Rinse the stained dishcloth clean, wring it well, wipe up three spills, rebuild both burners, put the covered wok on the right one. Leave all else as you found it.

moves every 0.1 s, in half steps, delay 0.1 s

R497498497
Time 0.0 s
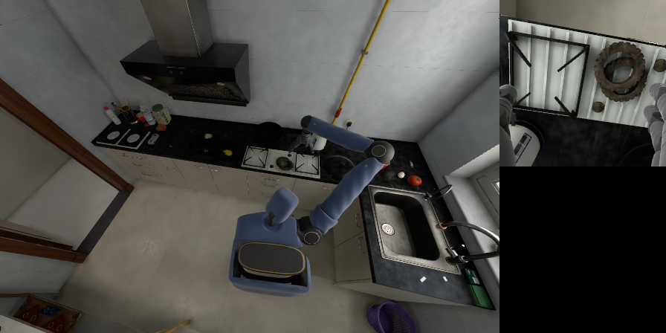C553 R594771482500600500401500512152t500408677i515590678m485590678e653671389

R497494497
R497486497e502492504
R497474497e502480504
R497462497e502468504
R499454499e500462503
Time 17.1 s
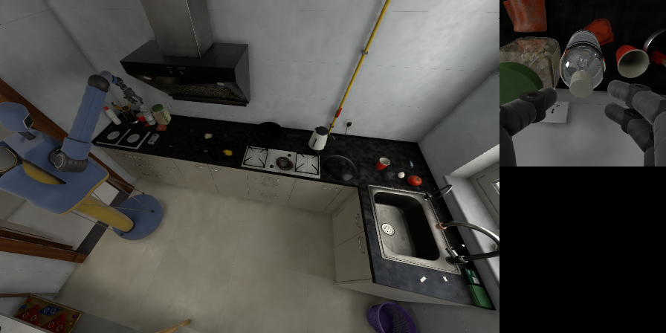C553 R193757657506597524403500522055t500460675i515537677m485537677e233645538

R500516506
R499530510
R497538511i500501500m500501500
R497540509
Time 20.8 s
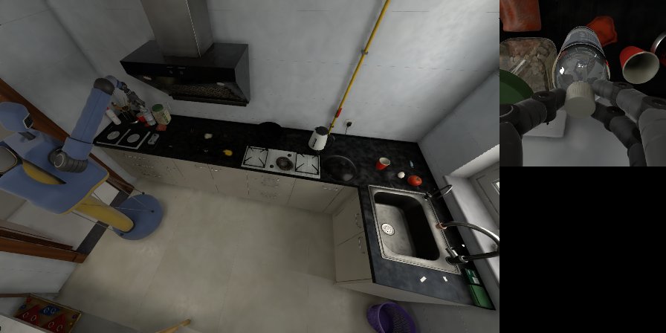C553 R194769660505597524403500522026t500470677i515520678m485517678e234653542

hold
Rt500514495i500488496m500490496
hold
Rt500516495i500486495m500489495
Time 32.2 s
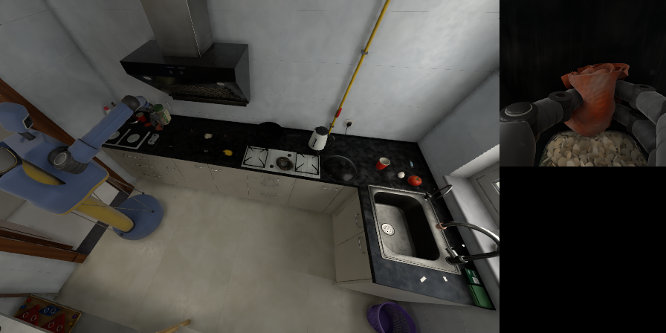C553 R229823635497600501403497522033t500489677i515544678m485546677e263685541

Rt500510496i500493500m500493501
Rt500518490i500484498m500484499
Rt500524485i500477496m500478497
Rm500479497
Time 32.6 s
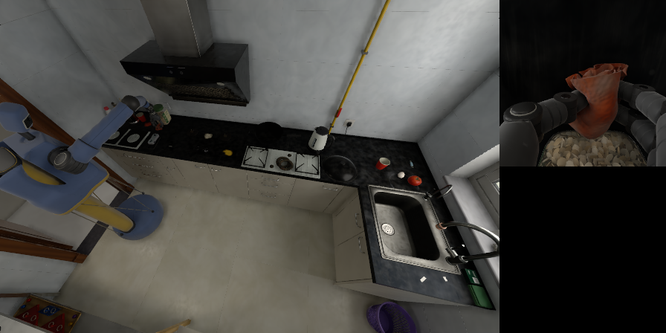C553 R229823635497600501403497522022t500498674i515542677m485542676e263685541

Rt500517490m500481498
Rt500516491
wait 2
R501488496
R501460496i500480497e482468502
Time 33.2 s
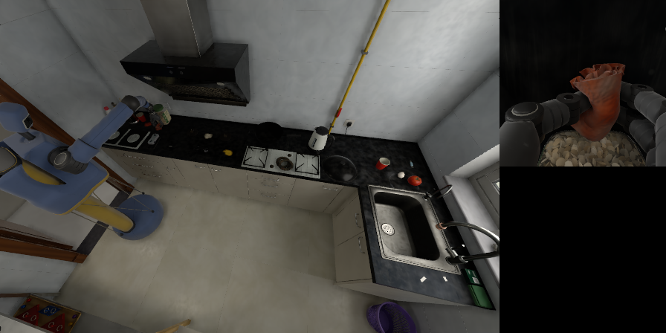C553 R229823635497600501403497522018t500500672i515540677m485541676e263685541

R501432496t500517491
R494410492t500518490i500481496m500482497
R491404475500502497500i500481496
R491414455499506499500t500519489
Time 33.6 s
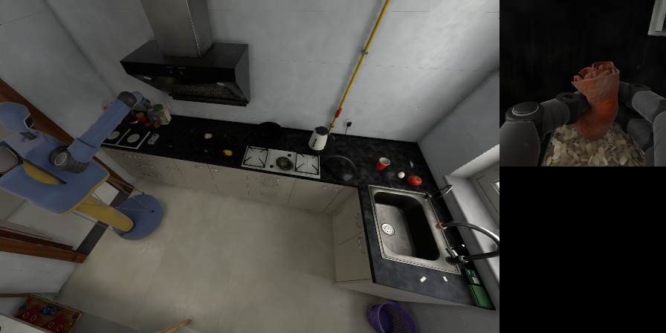C553 R229809634500600500403500523017t500499673i515538677m485539677e262676538

R489428431499508499500m500482496e529448456
R485442414499510499500i500481496e537450447
R482448406500510500500e544458442
R482448403499512501500e544466442
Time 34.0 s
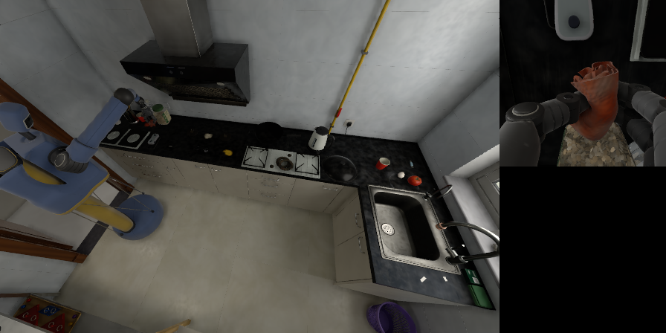C553 R227794618501600501404500528016t500499673i515538677m485539677e269664528

R482450403497512500500i500481496e541468443
R480450403497512500500e537470444
R481450401497512500500e537470441
R482450403496512502500e536472440
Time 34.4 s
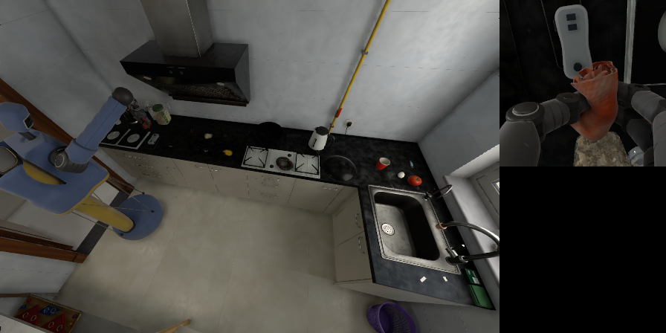C553 R224784598501600501407500536016t500499673i515538677m485538677e278655514

R484448401497512500500e533470437
R481450401497512500500i500481496e530472437
R480450403497512500500e527472437
R481450404497512500500e526472436
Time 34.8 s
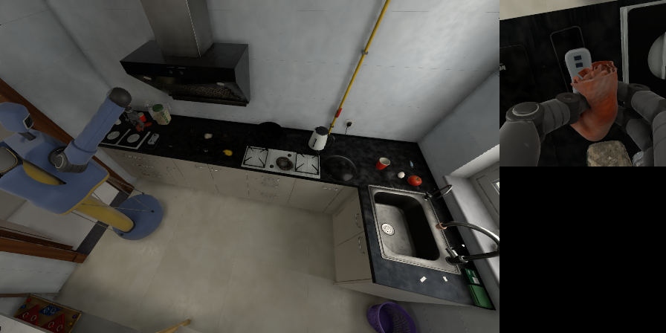C553 R221774577501600501410500543016t500500673i515537677m485538677e285648500

R481450404497512500500m500482496e527474434
R482452406497512503500e523476433
R486460423497510503500e519482443
R488470444497508500500
